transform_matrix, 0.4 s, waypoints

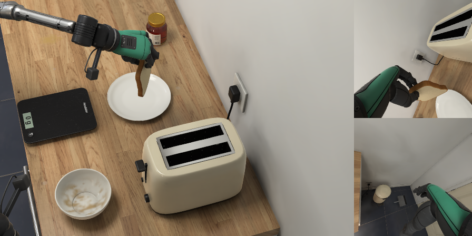R 540 12 352, 0 0 -100, 100 0 0, 96, tips 15 -12 123, 21 106 124, 4 106 125, -13 107 122, -28 104 102. L 387 662 273, -2 45 -89, -92 -36 -16, 8, tips 15 -34 124, 24 -56 125, 6 -56 125, -10 -41 65, -22 -40 59. Camera 932 -283 1442, -26 55 -79, 89 46 3
right matrix: 0.000 1.000 -0.001 0.540 1.000 0.000 0.000 0.012 0.000 -0.001 -1.000 0.352; gripper: 0.096; thumb: 0.015 -0.012 0.123; index: 0.021 0.106 0.124; middle: 0.004 0.106 0.125; ring: -0.013 0.107 0.122; little: -0.028 0.104 0.102
left matrix: 0.390 -0.920 -0.019 0.387 -0.820 -0.357 0.447 0.662 -0.418 -0.159 -0.895 0.273; gripper: 0.008; thumb: 0.015 -0.034 0.124; index: 0.024 -0.056 0.125; middle: 0.006 -0.056 0.125; ring: -0.010 -0.041 0.065; little: -0.022 -0.040 0.059

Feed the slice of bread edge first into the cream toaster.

left matrix: 0.162 -0.983 0.091 0.428 -0.848 -0.092 0.522 0.640 -0.505 -0.161 -0.848 0.315; gripper: 0.007; index: 0.024 -0.055 0.125; little: -0.021 -0.040 0.059
